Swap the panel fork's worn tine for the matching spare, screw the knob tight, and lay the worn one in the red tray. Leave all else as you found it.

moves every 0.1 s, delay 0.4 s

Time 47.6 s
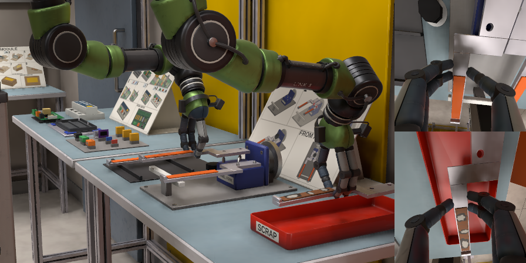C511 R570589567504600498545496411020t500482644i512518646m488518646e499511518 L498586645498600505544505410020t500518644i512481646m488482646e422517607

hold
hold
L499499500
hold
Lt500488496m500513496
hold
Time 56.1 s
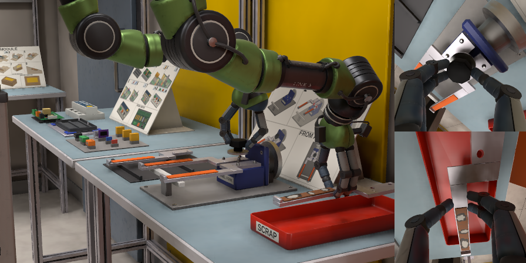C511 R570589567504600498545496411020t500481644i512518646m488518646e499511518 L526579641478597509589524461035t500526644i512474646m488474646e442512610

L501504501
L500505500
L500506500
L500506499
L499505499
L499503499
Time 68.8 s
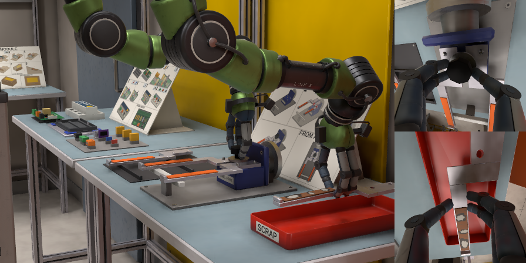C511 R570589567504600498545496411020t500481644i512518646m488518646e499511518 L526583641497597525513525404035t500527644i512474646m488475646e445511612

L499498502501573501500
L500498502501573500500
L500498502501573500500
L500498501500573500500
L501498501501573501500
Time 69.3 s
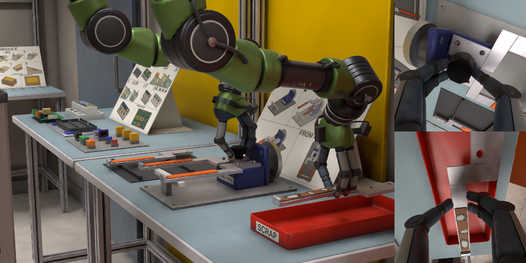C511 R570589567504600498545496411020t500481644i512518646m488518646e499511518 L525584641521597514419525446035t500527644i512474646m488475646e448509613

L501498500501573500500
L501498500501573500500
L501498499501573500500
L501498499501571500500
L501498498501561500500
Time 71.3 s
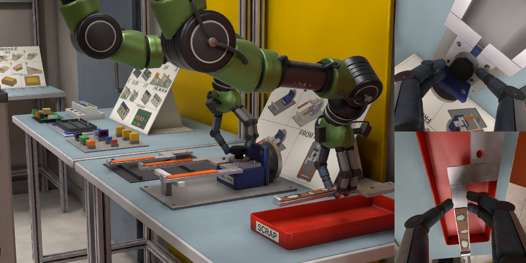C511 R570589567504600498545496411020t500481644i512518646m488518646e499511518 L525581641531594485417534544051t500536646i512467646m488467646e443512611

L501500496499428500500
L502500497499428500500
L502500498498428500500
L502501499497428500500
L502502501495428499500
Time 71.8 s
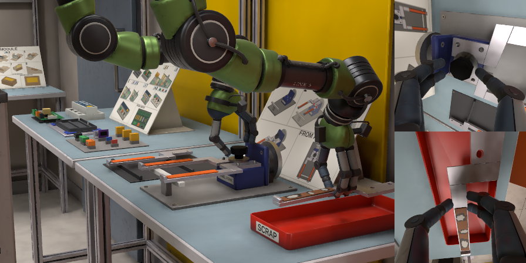C511 R570589567504600498545496411020t500481644i512518646m488518646e499511518 L525581640529593522424537446051t500535646i512466647m488467646e440513609

L502504502493428499500
L501504503493428497500
L500503503494430496500
L498503501496441496500
L498502501498455496500t500496500i500505500m500504501
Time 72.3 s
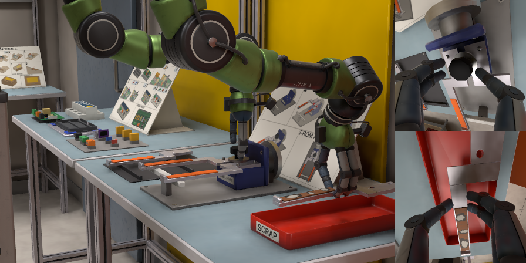C511 R570589567504600498545496411020t500481644i512518646m488518646e499511518 L526582640495594533516533407051t500535646i512466647m488467646e444511610

L499500500499473497500t500488500i500512500m500511501
L499499500500487498500t500493499i500506499m500505500
Lt500484495i500512497m500512497
Lt500475490i500518494m500517494
L498499500500500500500t500473489i500520493m500519493
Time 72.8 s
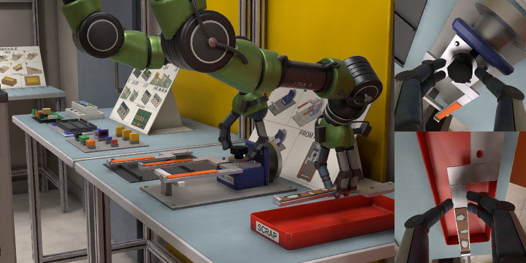C511 R570589567504600498545496411020t500481644i512518646m488518646e499511518 L526583641478597512586525455047t500533646i512469647m488469647e444511611

L498499500t500472489i500523493m500522493
hold
L498498500500502500500m500521493
L498499500500512500500
L498499499500526500500
L497499499500545501500
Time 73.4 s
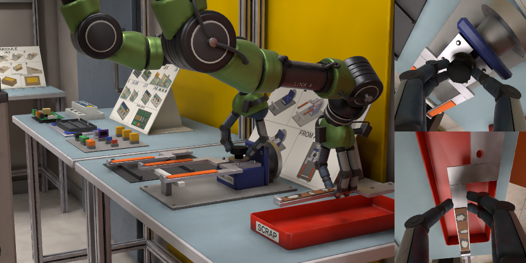C511 R571589567504600498545496411020t500481644i512518646m488518646e499511518 L526584641478597510589524461035t500527644i512474646m488475646e443512611

L497499499500560501500
L496499499500569500500
L496499500500572500500
L497499500500573500500
L497499501500573501500
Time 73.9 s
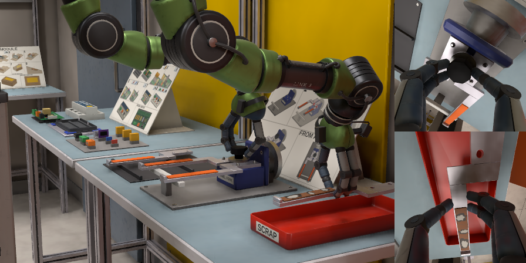C511 R570589567504600498545496411020t500481644i512518646m488518646e499511518 L526584641483597518569524431035t500527644i512474646m488475646e443512611

L498499501500573501500
L498499502500572501500
L499499502500572501500
Rt500512496i500489496 L499499502501573501500
L499499502501573501500
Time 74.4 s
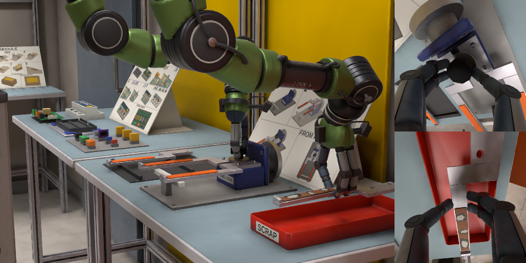C511 R570589567504600498545496411020t500481644i512518646m488518646e499511518 L525584641508597524470525408035t500527644i512474646m488475646e446510612

L500499502501573500500
L501499501501573500500
L501499501501573500500
L501499500501573500500
L501499500501573500500
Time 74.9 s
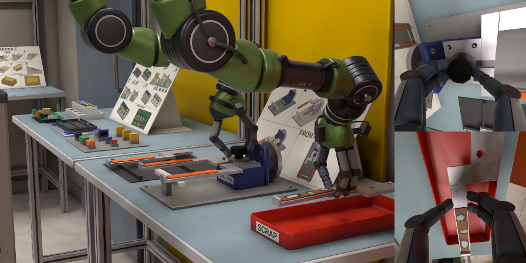C511 R570589567504600498545496411020t500481644i512518646m488518646e499511518 L525584641524597503404525486035t500527644i512474646m488475646e448509612

L501499499501573500500
L501499499501571500500
L501499498501561500500
L500499498501547499500t500479493i500517494m500516495
L499499498500529499500t500493499i500506499m500505499
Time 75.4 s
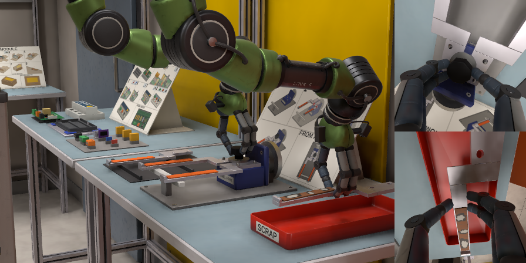C511 R570589567504600498545496411020t500481644i512518646m488518646e499511518 L525584642514597480445525580035t500527644i512474646m488475646e447510611

L499499498500512499500t500501500i500499500m500499500
L498499499499493499500t500502500i500498500m500498500
L498498499499475500500t500502500i500497500m500497500
L497497500497456499500t500503500i500496500m500496500
L496496500496441499500t500504500i500494500m500494500
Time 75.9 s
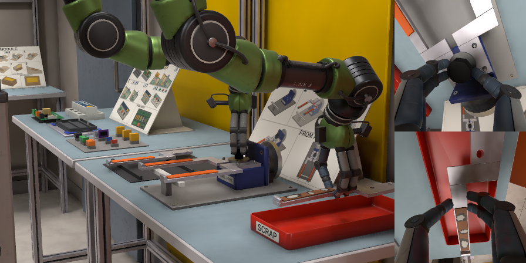C511 R570589567504600498545496411020t500481644i512518646m488518646e499511518 L526584642496597476514524596037t500528645i512474647m488475646e444511610

L495495500494432497500t500505500
L495494500494429496500t500503500
L495494499495428495500t500500501
L495495498496428496500t500499500
L496497496498429497500t500499500
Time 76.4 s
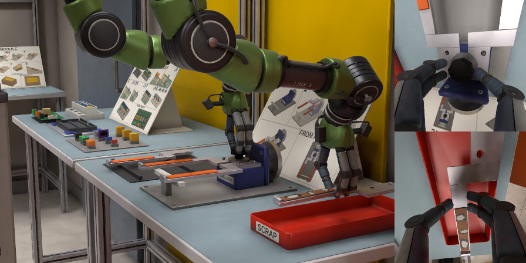C511 R570589567504600498545496411020t500481644i512518646m488518646e499511518 L526583641512596475461528588048t500534645i512469647m488469646e445511610

L498498496499429499500
L499499495500428500500
L500500496499428500500
L501500496499428500500
L502499497499428500500
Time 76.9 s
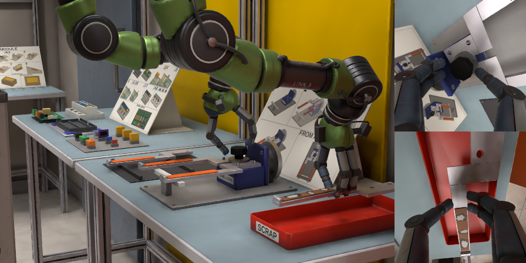C511 R570589567504600498545496411020t500481644i512518646m488518646e499511518 L525581641536593499407536504051t500535645i512467647m488467646e441513610

L502500498498428501500
L502501499497428500500
L502502500495428499500
L501504502494428498500
L501504503493428497500
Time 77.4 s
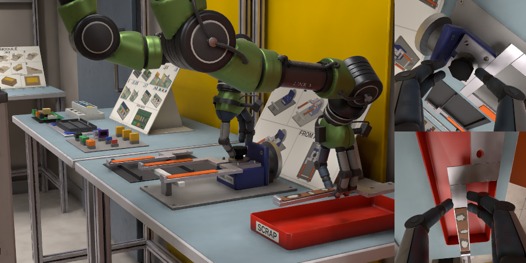C511 R570589567504600498545496411020t500481644i512518646m488518646e499511518 L526581640517593532455536418051t500535645i512467647m488467646e442512609

L500504503494431496500
L499503501495441496500
L498502501497455496500t500496500i500504500m500504500
L499500500499472497500t500488500i500512500m500511500
Lt500498500i500502500m500501500
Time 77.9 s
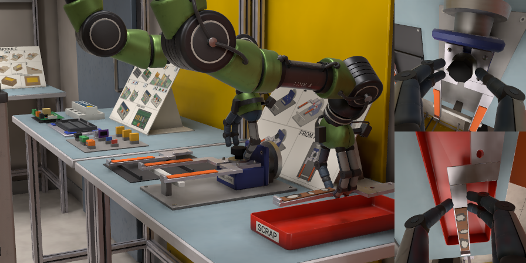C511 R570589567504600498545496411020t500481644i512518646m488518646e499511518 L526583641483596524556529422051t500535645i512467647m488467646e445511611

Lt500489497i500508498m500508498
Lt500480493i500514496m500514496
Lt500473489i500521493m500521494
Lm500519494
Lt500473490i500522493m500521494
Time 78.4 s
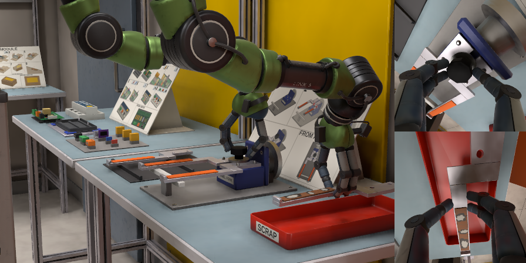C511 R570589567504600498545496411020t500481644i512518646m488518646e499511518 L526584641478597510589524461041t500530646i512472647m488472646e443512611

L498498500500502500500
L498498500500512500500t500474490
L498499500500526501500
L497499499501544501500
L497499499501559500500
L496499499500569500500
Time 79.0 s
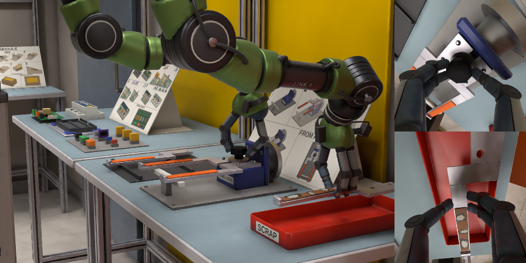C511 R570589567504600498545496411020t500481644i512518646m488518646e499511518 L526584641478597510589524460035t500527644i512474646m488475646e443512611

L497499500500572500500
L497499501500573501500
L497499501500573501500
L497499501500573501500
L498499502500572501500
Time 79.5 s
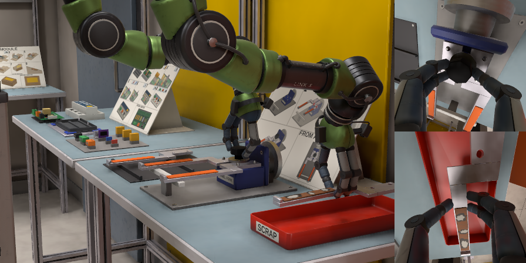C511 R571589567504600498545496411020t500481644i512518646m488518646e499511518 L526584641489597523544525414035t500527644i512474646m488475646e444511612

L499499502500572501500
L499499502500572501500
L500499502501573501500
L500499502501573500500
L500499501501573500500
